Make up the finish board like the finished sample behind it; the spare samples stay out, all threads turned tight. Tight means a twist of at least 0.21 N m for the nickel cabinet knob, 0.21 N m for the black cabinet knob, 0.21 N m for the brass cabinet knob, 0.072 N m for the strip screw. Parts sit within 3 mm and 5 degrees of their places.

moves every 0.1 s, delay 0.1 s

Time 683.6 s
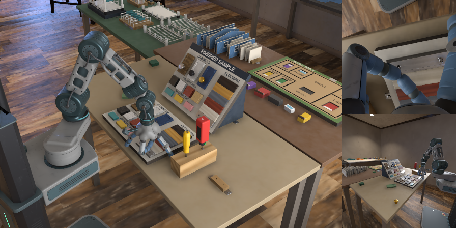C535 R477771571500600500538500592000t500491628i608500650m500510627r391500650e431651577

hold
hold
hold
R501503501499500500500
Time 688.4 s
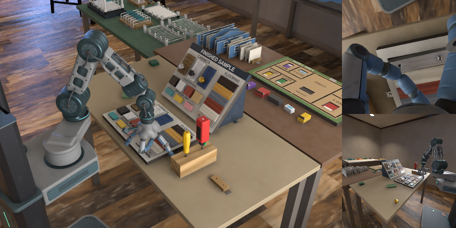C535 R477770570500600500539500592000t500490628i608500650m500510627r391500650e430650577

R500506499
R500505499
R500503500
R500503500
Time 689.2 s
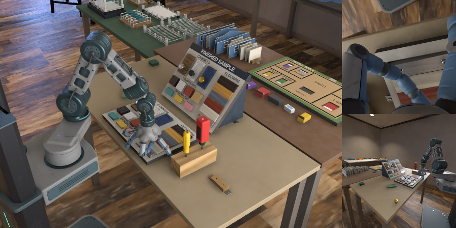C535 R477773570500600500539500592000t500490628i608500650m500510627r391500650e433651577

hold
hold
Rt500501499
Rm500499499
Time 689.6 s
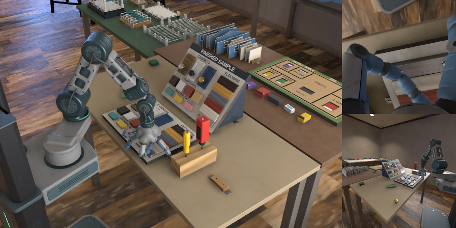C535 R477774570500600500539500592000t500490629i608500650m500510627r391500650e434651577

Rt500499500m500501500
Rt500497500m500504500
Rt500494500m500506500
Rt500491500i508500495m500508501r493500495
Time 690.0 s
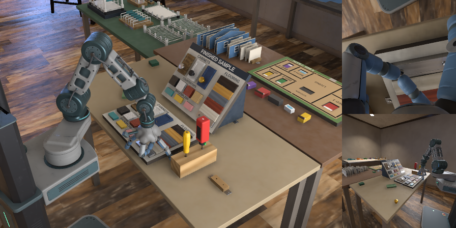C535 R477774570500600500539500592004t500489628i608500650m500512627r391500650e434651577

Rt500493499i512500492r489500492
Rt500496499i513500491r489500492
Ri509500493m500502500r492500494
Ri506500495r494500495
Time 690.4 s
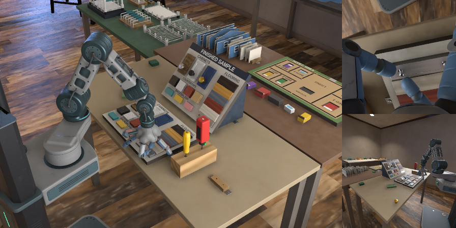C535 R477774570500600500539500592018t500481628i620500642m500518628r381500643e434651577

Rr497500497
Rr496500496
R501499500
R501494500r497500498
R500487500
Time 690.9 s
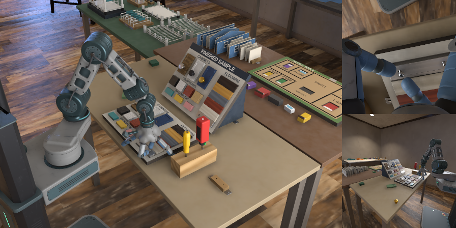C535 R477774570500600500539500592019t500481627i623500639m500519628r379500641e434651577

R500481499r497500498
R500479499r494500494
R501486499r495500495
hold
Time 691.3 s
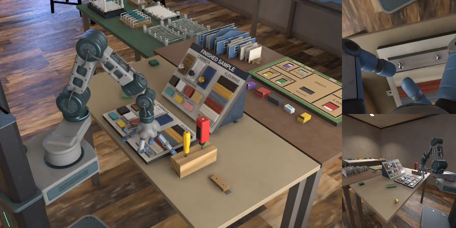C535 R477767570500600500538500592019t500481627i624500639m500519628r379500641e429649578

Rr494500495
R500500500
Rr495500495
Rr499500499
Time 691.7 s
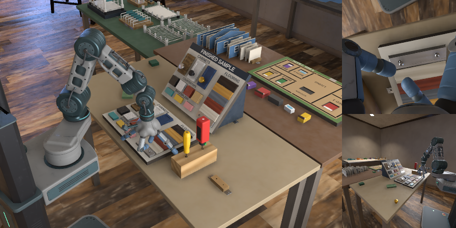C535 R477766570500600500539500592019t500481627i624500639m500519628r375500637e428648578

Rt500499502m500501502r504500504
Rt500490514i495500504m500510514r509500508
Rt500468528i485500511m500535529r518500514
Rt500443529i475500516m500561529r526500517
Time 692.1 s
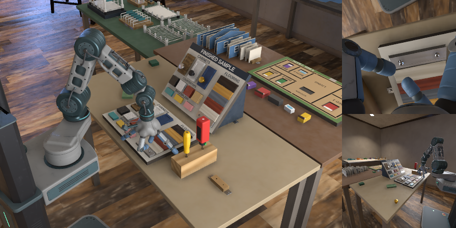C535 R477766570500600500539500592023t500479632i623500639m500521631r376500638e428648578

Rt500437515i475500515m500564517r526500515
hold
Rm500523497
hold
